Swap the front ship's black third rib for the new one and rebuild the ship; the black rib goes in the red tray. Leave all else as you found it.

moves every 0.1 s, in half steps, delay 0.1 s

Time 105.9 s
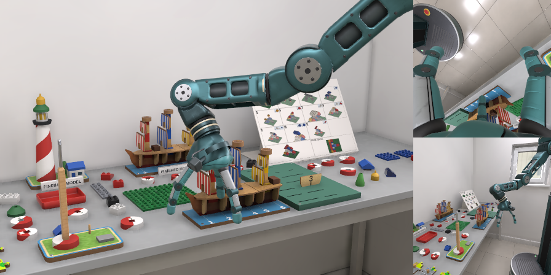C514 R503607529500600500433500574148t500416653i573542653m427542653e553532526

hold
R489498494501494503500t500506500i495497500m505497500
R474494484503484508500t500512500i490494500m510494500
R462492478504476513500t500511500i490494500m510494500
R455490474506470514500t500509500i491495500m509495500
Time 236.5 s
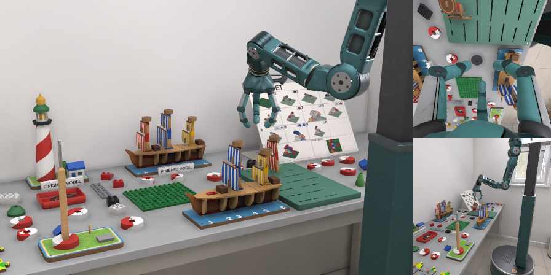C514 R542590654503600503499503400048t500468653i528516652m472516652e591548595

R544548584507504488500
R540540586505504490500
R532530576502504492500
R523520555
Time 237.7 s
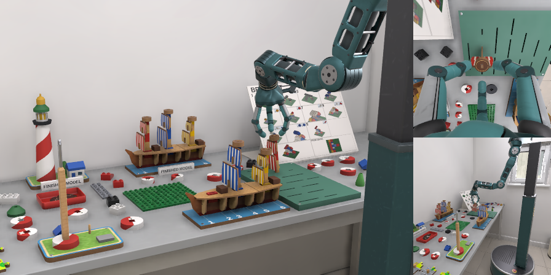C514 R554602678512599506497506400048t500468653i528516652m472516652e588545605

R502532500t500503500i498499500m502499500
R504548502502500498500t500506500i496497500m504497500
R508554504
R508548502t500504500i496497500m504497500
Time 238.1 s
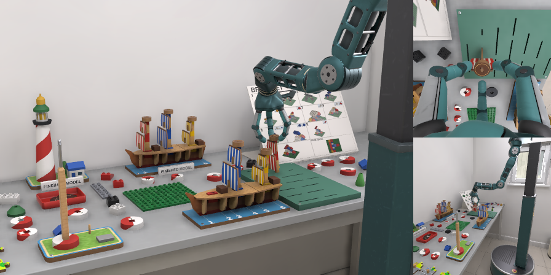C514 R554607678513599506497507400043t500471653i526515653m474515652e588545606

R506536502t500504499i495497499m505497499
R502522500t500513495i485491493m515491493
R500510500t500505500i497498500m503498500
Ri499499502m501499502
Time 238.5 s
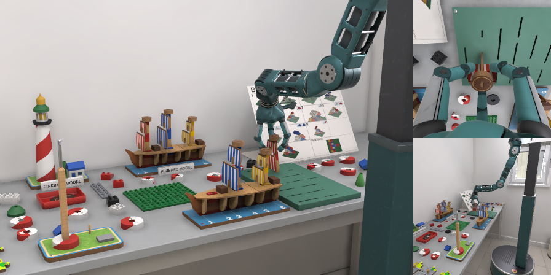C514 R556616678513599507497507400019t500482650i515509649m485509649e587545606

Rt500500502i502501503m498501503
Rt500503501i498499501m502499501
Rt500504500i496498500m504498500
Rt500505500i496498500m504498500
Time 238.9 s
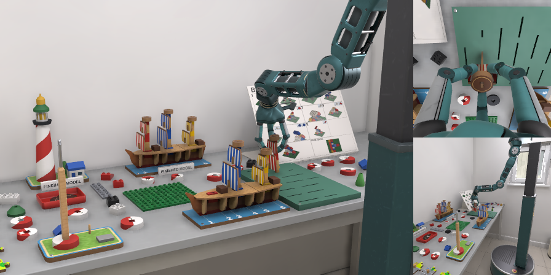C514 R555616678513599507497507400021t500482652i517510652m483510652e587545607

Rt500505500i496498500m504498500
Rt500505500i496498500m504498500
Rt500499500i496497500m500500499
Ri495497500
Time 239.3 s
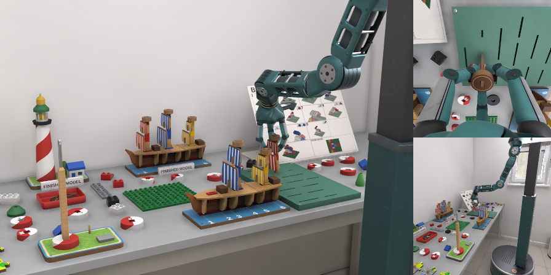C514 R556616678513599507497507400012t500487653i513507653m486508653e587545606

Ri495497499m500500499
Rt500504498i495497497m505497498
Rt500515493i484491489m518490490
Rt500523487i474485479m529483480
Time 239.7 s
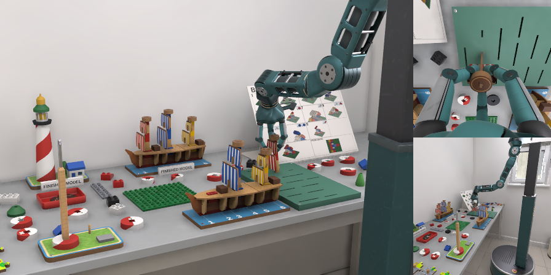C514 R556616678513599507497507400009t500488652i508505652m486508652e587545606

Rt500524484i470483473m533481473
R500498500t500523485i471483474m532481474
R500484500t500517490i477487482m527485481
R496472498t500515492i479488485m524486484
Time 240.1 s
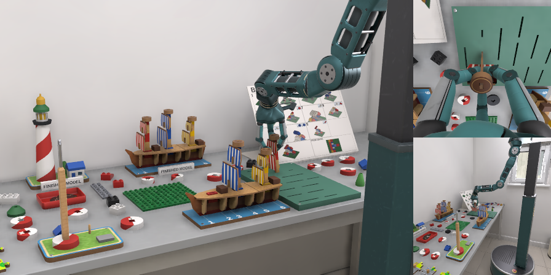C514 R555615678513599507497507400005t500491651i507504651m487508652e588545606

R492468492i479489485
R487472481498500502500t500515491
R476476463496500504500
R461476444496500504500
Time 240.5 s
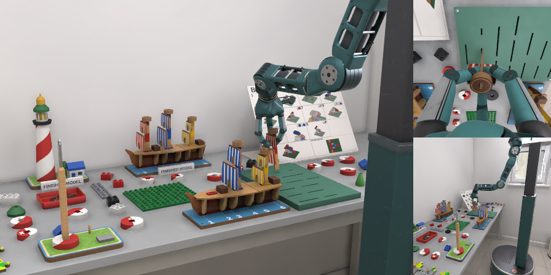C514 R554610677512599507497507400005t500490651i507504651m487508652e588545605

R446476429496500506500
R438474421496500506500
R434472421496500506500t500518489i476487481m527485480
R434470423496500506500t500520487i473486478m530483477
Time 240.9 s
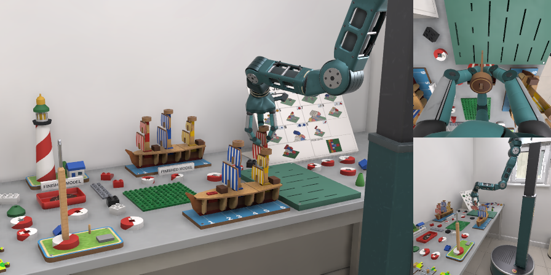C514 R542604661508600504496504400005t500491651i507504651m487508652e587547598

R432470424496500506500t500522485i471484475m533482474
R430468428496500506500i471484475m533482474
R427466430496500506500i471485475m533482474
R425466430498500506500i471485475m533482474
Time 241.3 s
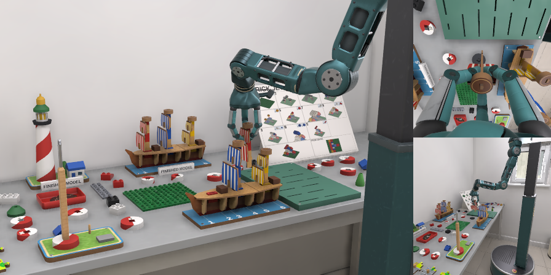C514 R529598647505600502496502400005t500491651i507504651m487508652e583546596

R426468428498500506500t500517490i476488482m527486481
R428468428498498506500t500514492i479490485m525487484
R432470426498498506500i479490485m525487483
R438476421i479490485m525487483
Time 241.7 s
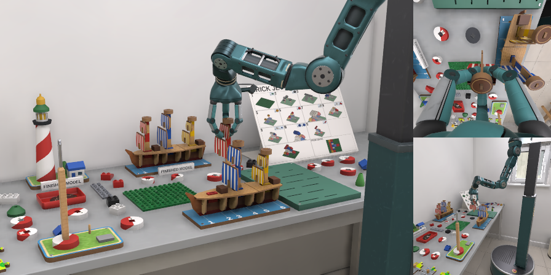C514 R513591632500600501497501400005t500491651i507504651m487508652e575544593

R451486409498500502500t500515491i479490485m525487483
R465498402i479490485m525487483
R483512401498500500500i479490485m525487483
R499524406i479490485m525487483
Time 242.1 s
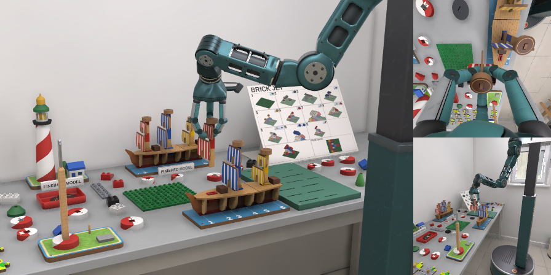C514 R502589610499600500497500400005t500491651i507504651m487508652e567541585

R510528424498500498500i479490485m525488483
R513528447i479491485m526488483
R507528472496502500500t500516490i477490483m527487481
R503528490i477490483m527487481
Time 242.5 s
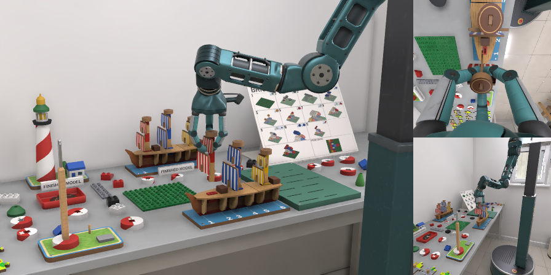C514 R503593597499600500497500400005t500491651i507504651m487508652e569542581

R500518500i477490483m527487481
Ri477490484m527487482
Ri477490484m527487481
R500500500i477490484m527487481
